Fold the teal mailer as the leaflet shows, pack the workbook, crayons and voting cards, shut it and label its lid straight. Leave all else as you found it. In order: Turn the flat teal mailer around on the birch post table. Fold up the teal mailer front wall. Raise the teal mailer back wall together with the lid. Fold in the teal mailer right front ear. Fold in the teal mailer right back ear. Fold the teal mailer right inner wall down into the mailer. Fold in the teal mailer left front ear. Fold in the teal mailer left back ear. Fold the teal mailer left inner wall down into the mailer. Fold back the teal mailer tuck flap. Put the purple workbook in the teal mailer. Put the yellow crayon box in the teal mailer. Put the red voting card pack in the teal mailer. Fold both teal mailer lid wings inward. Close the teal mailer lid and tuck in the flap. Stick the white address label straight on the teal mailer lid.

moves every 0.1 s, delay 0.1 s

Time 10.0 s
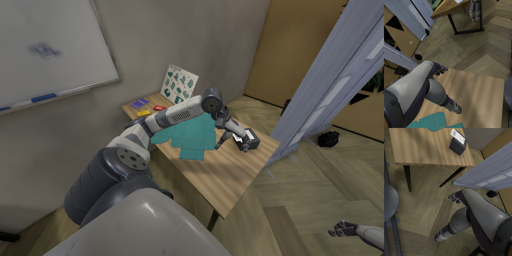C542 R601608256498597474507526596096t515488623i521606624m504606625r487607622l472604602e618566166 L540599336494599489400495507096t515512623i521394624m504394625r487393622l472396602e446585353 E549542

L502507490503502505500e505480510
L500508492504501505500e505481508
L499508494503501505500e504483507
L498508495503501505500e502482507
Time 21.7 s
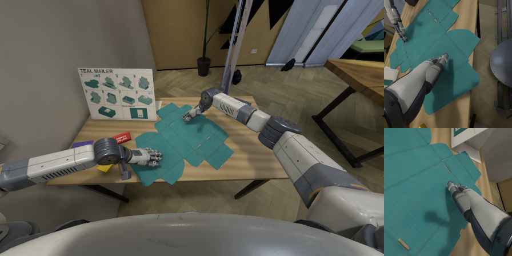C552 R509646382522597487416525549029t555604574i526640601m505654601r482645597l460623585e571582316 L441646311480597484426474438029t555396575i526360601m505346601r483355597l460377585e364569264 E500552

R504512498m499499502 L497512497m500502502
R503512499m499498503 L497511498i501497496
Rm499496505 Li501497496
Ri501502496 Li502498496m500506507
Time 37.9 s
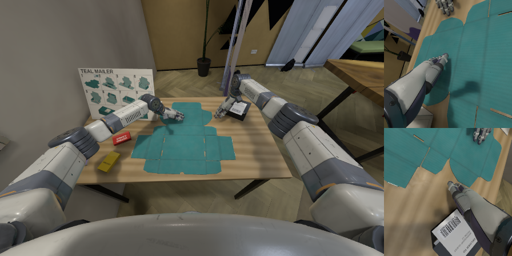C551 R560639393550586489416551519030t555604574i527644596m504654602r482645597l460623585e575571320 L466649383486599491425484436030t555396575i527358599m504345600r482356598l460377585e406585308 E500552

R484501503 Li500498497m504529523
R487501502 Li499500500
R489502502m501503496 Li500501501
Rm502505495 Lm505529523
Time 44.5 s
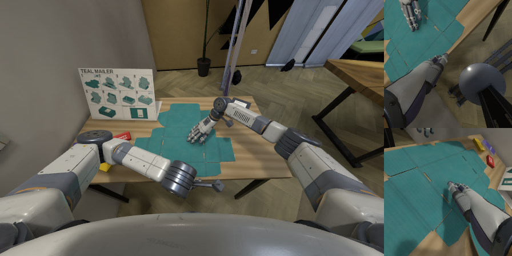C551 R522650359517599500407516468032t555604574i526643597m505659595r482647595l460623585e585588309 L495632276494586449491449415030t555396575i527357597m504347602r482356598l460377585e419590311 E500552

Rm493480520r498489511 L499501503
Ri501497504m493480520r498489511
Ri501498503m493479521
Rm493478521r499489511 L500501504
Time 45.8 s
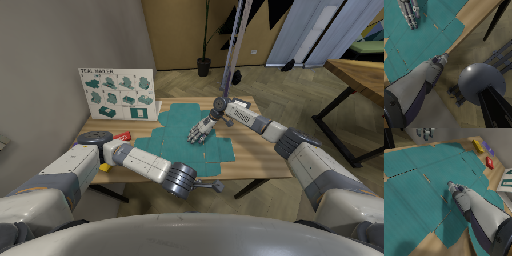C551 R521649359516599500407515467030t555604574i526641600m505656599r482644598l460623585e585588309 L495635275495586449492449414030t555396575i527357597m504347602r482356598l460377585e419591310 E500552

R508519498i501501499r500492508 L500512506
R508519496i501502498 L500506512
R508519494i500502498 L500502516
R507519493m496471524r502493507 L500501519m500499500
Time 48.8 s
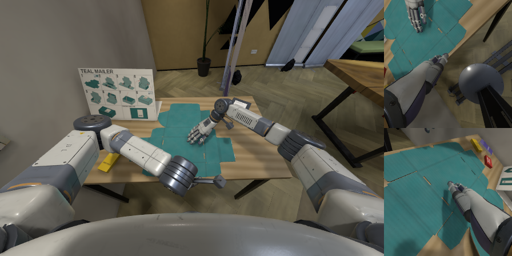C552 R521649356516599500405515471031t555604574i527643597m503655599r480645595l460623585e588589307 L495627276495586449492449415030t555396575i527356597m504347602r482356598l460377585e421579317 E500552

Rr502498503 L500501501
Rr501500500 L500513499
L500533496
R507519495m509469524r501500501 L500536497
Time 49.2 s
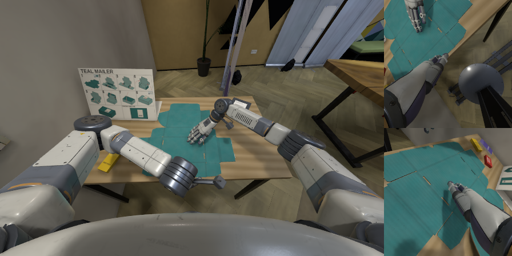C552 R521649357516599500405515472031t555604574i527643597m504655599r482645597l460623585e588589307 L495630275495586449492449415030t555396575i527356597m504347602r482356598l460377585e420583315 E500552

Rr501500500 L500524502
L500511508
L500504514
L500501518
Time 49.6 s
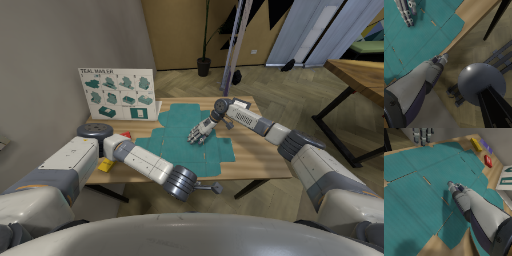C551 R521649357516599500405515472031t555604574i527643597m504655599r483645597l460623585e588589307 L495639276495586449492449414029t555396575i527356597m504348604r482356598l460377585e419585314 E500552

L500502521
L500503519m500492492e494492503
L499502514m500486486
Rr499500500 L499500510m500482482
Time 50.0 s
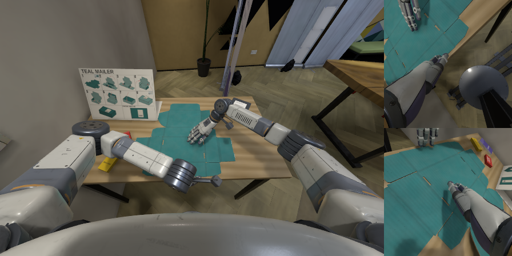C551 R521649357516599500405516472031t555604574i527643597m504655599r483645597l460623585e588589308 L495638282496587450492450414022t555396575i527356597m505362616r482356598l460377585e418582316 E500552

L500496508m499479479
L500491508m498480480
L500487509m498477475
L500485510m498476473
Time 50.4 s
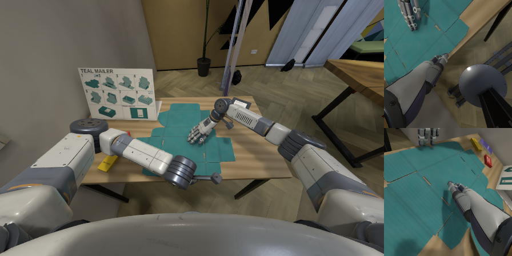C551 R521649357516599500405515472031t555604574i527643597m504655599r482645597l460623585e588589307 L495635281495585448492447415023t555396575i527356597m506361615r482356598l460377585e417580316 E500552

Rm510469524 L500484509m498484480
Rr500500501 L500485506m500503504
L500486506m501507510
L500486502
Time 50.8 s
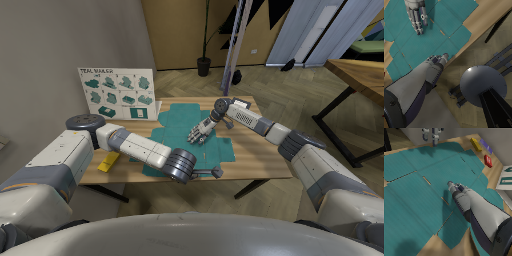C552 R521649356516599499405515472031t555604574i527643597m505656599r482645597l460623585e588588307 L495630283496586449493449415033t555396575i527356597m504340592r482356598l460377585e417578316 E500552

Rr501500500 L500487494m500504505
L501493486
L501504479
L500507482
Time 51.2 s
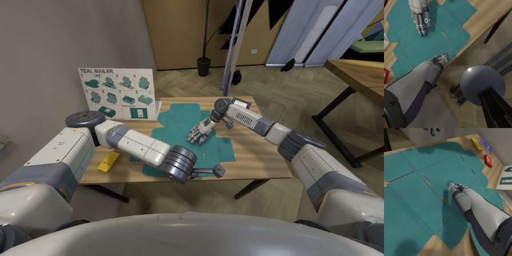C552 R521649357516599499405515472031t555604574i527643597m505656599r483646597l460623585e588589307 L495625280496586449492449414030t555396575i527356597m504347602r482356598l460377585e420578317 E500552

Rr500500499 L500504493
hold
Rm508469525
Rr500499501
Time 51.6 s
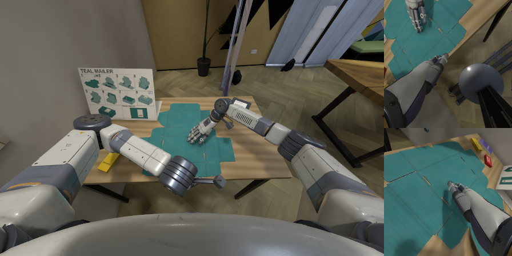C552 R521649357516599499405515472031t555604574i527643597m505656599r483646596l460623585e588588307 L495626276496586449492449414030t555396575i527356597m504347602r482356598l460377585e421579317 E500552

L500514499e499504498
L500533496e497514493
Rm508468525r500499501 L500536497e496516491
Rr500499502 L500524502
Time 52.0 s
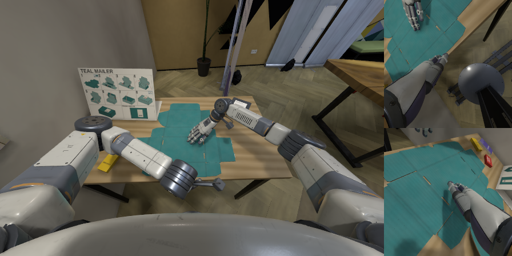C552 R521649357516599499405515472031t555604574i527643597m505656599r483645597l460623585e588588307 L495635275495586449492448415030t555396575i527356597m504347602r482356598l460377585e420583315 E500552

L500511508
Rr499499501 L500504513
L500501518
L500502522
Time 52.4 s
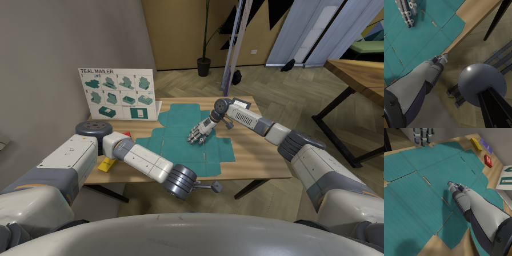C551 R521649357516599500405515472031t555604574i527643597m504655599r482645598l460623585e588589307 L495639277495586449492449414028t555396575i527356597m504350605r482356598l460377585e419584315 E500552

L500503520m500495495
Rm509469524 L500503515m500489490
Rr501500501 L499500511m500482483
L499496508m500479480
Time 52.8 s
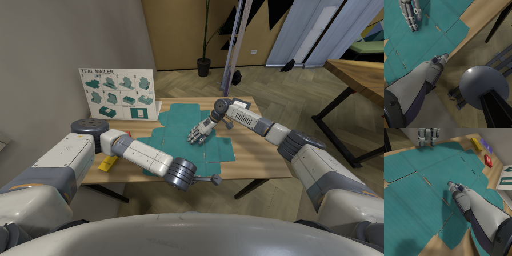C551 R521649357516599500405515472031t555604574i527643597m504655599r482645597l460623585e588589308 L495638282495587450492450414021t555396575i527356597m505364617r482356598l460377585e417581316 E500552

L500492508m499477477
Rm510470524r500498502 L500488509m498476476
Rr500497503 L500486507m499488486
Rr500498502 L500485502m500502503
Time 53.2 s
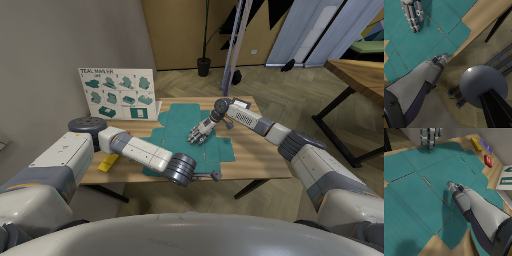C552 R521649357516599500405515472031t555604574i527643597m504655599r483645598l460623585e588589307 L495635283496586449493449415032t555396575i527356597m504343597r482356598l460377585e417580315 E500552

Rr500501499 L500484502m500506508
Rr500500499 L500485505e501488505
Rm509470524r500501499 L501486502
L501487495
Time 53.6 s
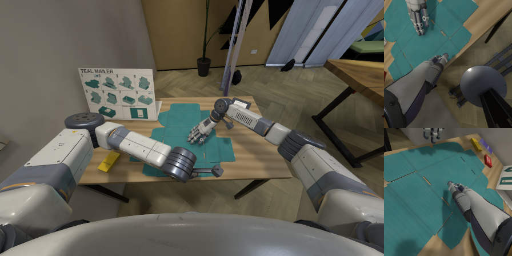C551 R521649357516599500405515472031t555604574i527643597m505656599r483645597l460623585e588589307 L495628284496586449493449414030t555396575i527356597m504346601r482356598l460377585e417576317 E500552

Rr499499500 L500494486
Rr500499500 L500503480
Rr500499501 L500507482
hold
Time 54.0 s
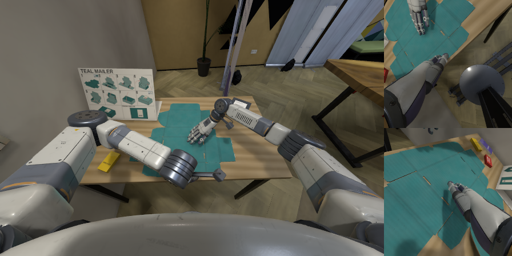C552 R521649357516599499405515472031t555604574i527643597m505656599r482645597l460623585e588589307 L495625278496586449492449414030t555396575i527356597m504346602r482356598l460377585e420576318 E500552

hold
hold
L501521498
Rm508469524 L501539496
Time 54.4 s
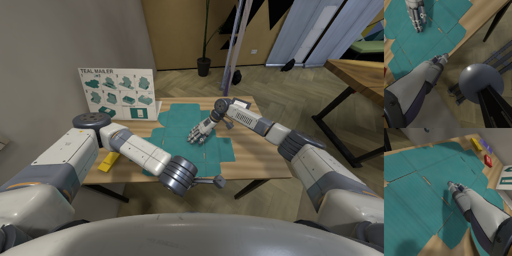C552 R521649357516599499405515472031t555604574i527643597m505656599r482645597l460623585e588589307 L495627276496586449492449414030t555396575i527356597m504346602r482356598l460377585e421579317 E500552

L499534498
Rm508470524r500499501 L499519504
L500507510e496496501
L500502515
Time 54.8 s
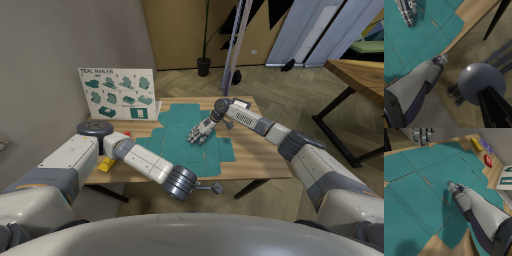C552 R521649357516599500405515472031t555604574i527643597m505655599r482645597l460623585e588589307 L495639276495586449492449415030t555396575i527356597m504347602r482356598l460377585e420583315 E500552

L500502521
Rm509471524 L500503524m500497496
L499503520m500490490
L499502514m500482483
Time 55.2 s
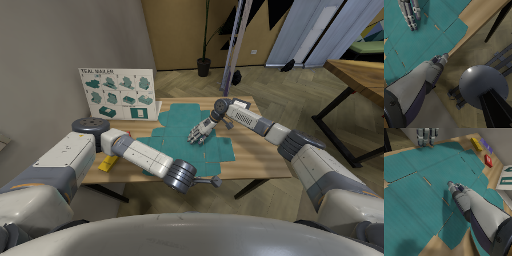C551 R521649357516599500405516472031t555604574i527643597m503655599r482645597l460623585e588589308 L495638281496587451492450414023t555396575i527356597m505361615r482356598l460377585e418581316 E500552

L499499510m499478479
L499496509m499478479
Rm510470525 L500492510m498475473
L500487511m498475471
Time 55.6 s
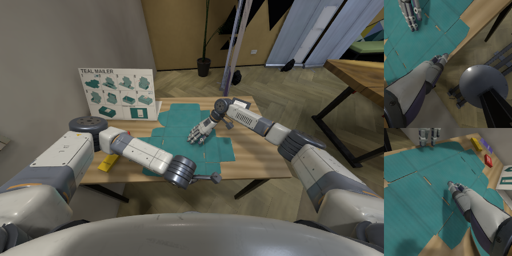C551 R522649357516599500405516472031t555604574i527643597m504656598r482645597l460623585e588589307 L495637282495585448492448415022t555396575i527356597m506363618r482356598l460377585e417579316 E500552

Rm510469525 L500484510m497472466
L500482510m497473467
Rr500498501 L501482512m497473465
L501484514m496475467
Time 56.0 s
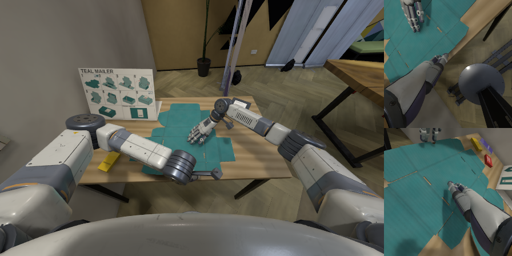C551 R522649357516599500405516472031t555604574i527643597m504656599r482645597l460623585e588589308 L495631282495584446492446416024t555396575i527356597m506359614r482356598l460377585e417577317 E500552

Rm510468525r500499501 L500485508m496476467
Rr500498502 L500487500m497478469e506491506
L500496491m497482473
Rm510468525r500498503 L500505482m501503505
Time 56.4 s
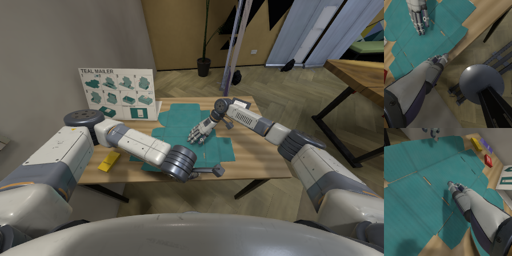C552 R521649357516599500405515472031t555604574i527643597m505656599r483644598l460623585e588589307 L495625281496586448493448415035t555396575i527356597m502336584r482356598l460377585e419574319 E500552

L500506485m502510518
Lm502511518
Rr499500500
hold
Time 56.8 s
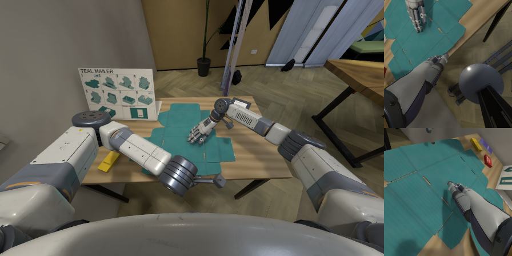C551 R521649357516599500405515472031t555604574i527643597m505655599r483644599l460623585e588589307 L495626276496586449492449414031t555396575i527356597m504345600r482356598l460377585e422576318 E500552

L500503500
L500516495
Rm508468525r499500500 L500529491
L500531495501500500500
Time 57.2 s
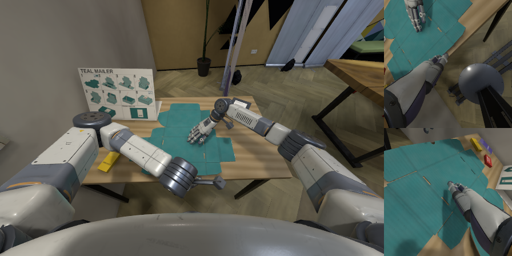C552 R521649357516599500405515472031t555604574i527643597m505656599r483644598l460623585e588589307 L495629275495586449492449415030t555396575i527356597m504346601r482356598l460377585e422578318 E500552

L500526503502500500500
Rr499500500 L500518508504500499500
L500510510506500499500
L500506511507500499500e502497502
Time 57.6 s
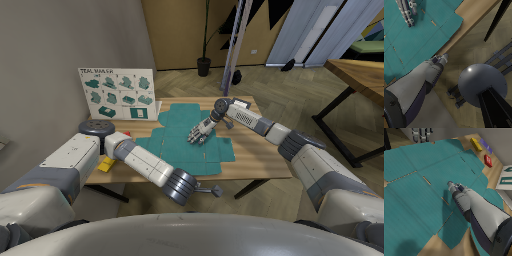C552 R521649357516599499405515472031t555604574i527643597m505656599r482645598l460623585e588589307 L495640275496587452492451413030t555396575i527356597m504346601r482356598l460377585e421584315 E500552

L500505512506500500500m500500501
L500501513505500500500r500499499
L500497512503500500500m500497497
L500493512503499500500r501496496
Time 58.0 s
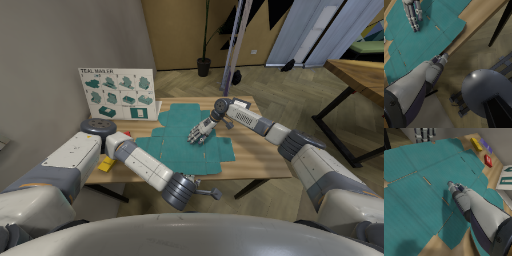C551 R521649357516599500405515472031t555604574i527643597m504656599r482645598l460623585e588589308 L495641279496592461491461408027t555396575i527358599m505351607r482359601l460377585e422582316 E500552

L500491513504499500500m500496494
L500490515504500499500i499497497m499495493
L500489517504500499500i499497496m499494493r501494493
L500489519505500500500i499497496m499493492r502494493
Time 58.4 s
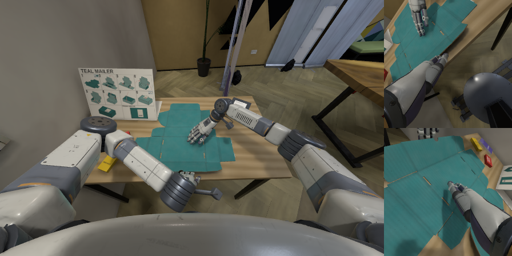C551 R521649357516599500405516472031t555604574i527643597m504655599r482645598l460623585e588589308 L495637281497594466491466406026t555396575i527358598m505354609r482358601l460377585e423580318 E500552

L500490521504500500500m499492491r502496495
L500491522503500500500i500499499m498492491r501496494
L500492522502500500500i500501501r501496494e493485504
Rr501500500 L500494522502500500500i500501502m499494493r500497496
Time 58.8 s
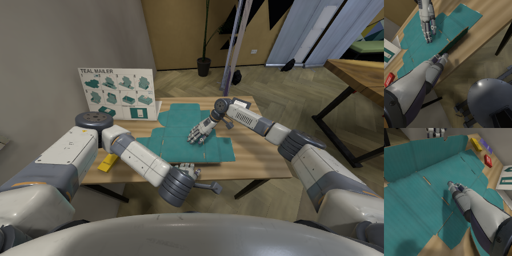C552 R521649357516599500405515472031t555604574i527643597m504656599r482645597l460623585e588589307 L495633288497596472491472404030t555396575i527355595m505348603r483354596l460377585e421575319 E500552

L500496524m499493491
L500502524503500500500
L500506523504500500500r499501502
L500508522504499500500r499503504
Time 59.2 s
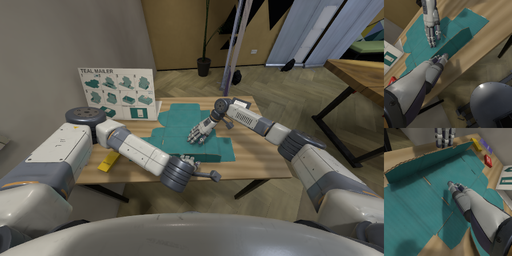C551 R521649357516599500405515472031t555604574i527643597m504656599r483645597l460623585e588589307 L495633296497597474491474404030t555396575i526356597m504347603r483352593l460377585e418573319 E500552

L500509521503499499500i500500499
L499511519503500499500
L499513517503500500500i501500500r500501501e497499499
L500513516e499499500
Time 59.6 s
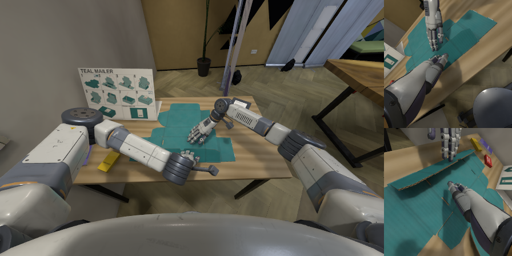C551 R521649357516599500405515472031t555604574i527643597m504656599r483645597l460623585e588589307 L495636302498597478491478403031t555396575i526356596m504345600r482355597l460377585e416573318 E500552

L500514515i500501501m500495494
L500517511
L499519506
L499521504
